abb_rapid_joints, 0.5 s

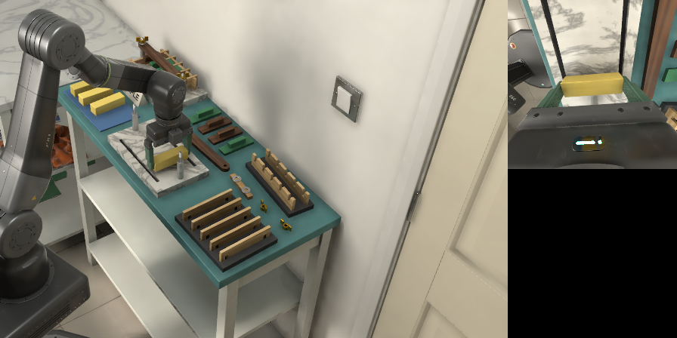R joints -1 34 89 0 57 -73, 535 -59 53, 0 0 -100, 96 -28 0, 104. Torso joints 399. Base. Camera -471 -981 1234, 63 40 -66, 59 -80 7
MoveAbsJ [-0.7,33.7,89.1,0.2,57.1,-73.1], vmax, fine, tool0;
g_MoveTo 104.4;
Set_torso [398.7];
Set_base [0.0,0.0,0.0];

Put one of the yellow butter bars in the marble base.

MoveAbsJ [-0.6,34.6,89.8,0.2,55.5,-73.2], vmax, fine, tool0;
g_MoveTo 98.5;
Set_base [0.1,0.1,0.0];
